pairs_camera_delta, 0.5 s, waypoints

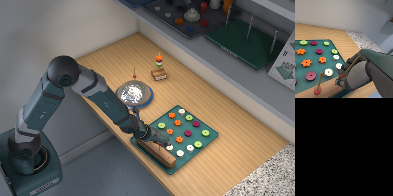R 53 189 1544, 4 45 89, 99 11 -11, 9, tips 15 34 124, 21 57 125, 4 59 126. Camera 1316, -1 -72 -70

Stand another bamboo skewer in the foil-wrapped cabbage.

position x=-10 y=-102 z=-31 rotation rx=-0.2 ry=-3.9 rz=-4.0 grip=-9 thumb thumb_x=+0 thumb_y=+8 thumb_z=-2 index index_x=+0 index_y=-5 index_z=-2 middle middle_x=+0 middle_y=-3 middle_z=-2
